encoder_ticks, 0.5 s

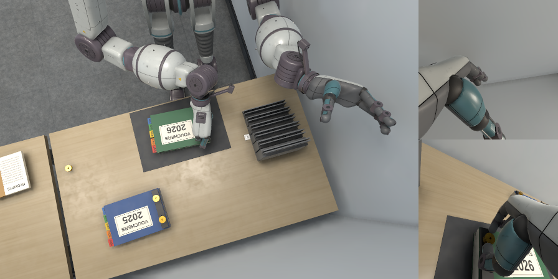R joints 15 16 -53 116 -21 -93 67, 457 32 48, 5 -1 -100, 96 -26 5, 15, tips 25 34 132, 26 82 135, 9 55 82. L joints 2 12 5 130 114 31 -3, 574 372 524, 81 -17 56, -22 -97 2, 119, tips 21 14 152, 30 -130 154, 6 -130 154. Torso joints 569. Base. Camera 703 12 1189, -19 3 -98, 13 99 1
2219,2232,1445,3364,1811,993,2805,15,25,34,132,26,82,135,9,55,82,2070,2187,2107,3525,3341,2401,2013,119,21,14,152,30,-130,154,6,-130,154,569,0,0,2048

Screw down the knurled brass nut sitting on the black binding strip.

2411,2459,1315,3370,2321,1415,2300,14,25,34,133,25,82,135,9,54,92,2069,2187,2108,3525,3341,2400,2014,119,21,13,152,30,-130,154,6,-130,154,569,0,0,2048
